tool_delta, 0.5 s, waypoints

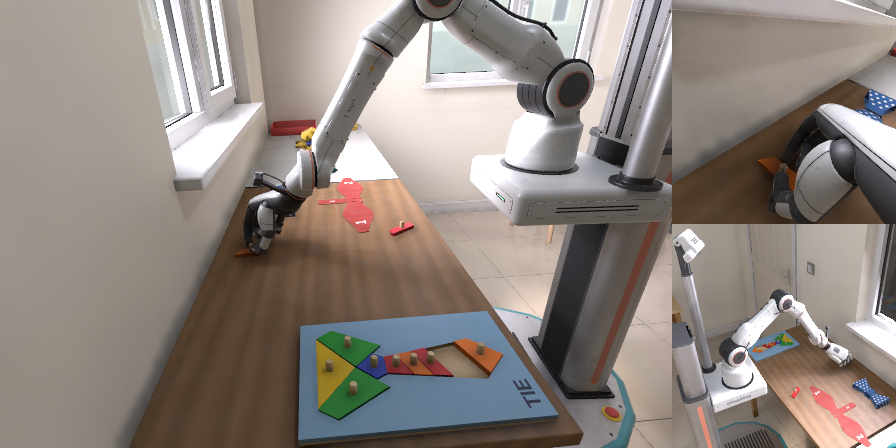R -239 462 824, -36 90 -22, -52 0 86, 8, tips 25 45 154, 25 88 157, 9 62 105, -14 57 94, -30 56 84. Base. Camera 476, -2 43 90, 100 4 0

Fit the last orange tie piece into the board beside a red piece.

R499500502500500500492t500505500i501491500m500500500r500500500l500500500 B500500500
